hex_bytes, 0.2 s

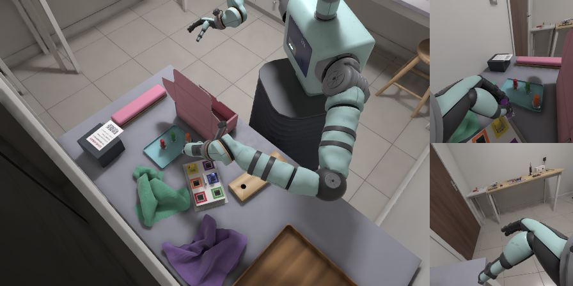R -69 833 1051, -72 54 -44, -41 18 89, 81, tips 13 -10 103, 18 89 104, 3 90 105. L -51 862 497, -3 86 51, 99 -3 11, 8, tips 13 -29 105, 18 -48 106, 3 -51 105. Base. Camera 988, 2 86 51, 100 -3 0

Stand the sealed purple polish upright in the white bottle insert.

80080080080080080000080080080080080080080080080073098783F7AD7E284AFFF7F28077F5800800800800800800800800800
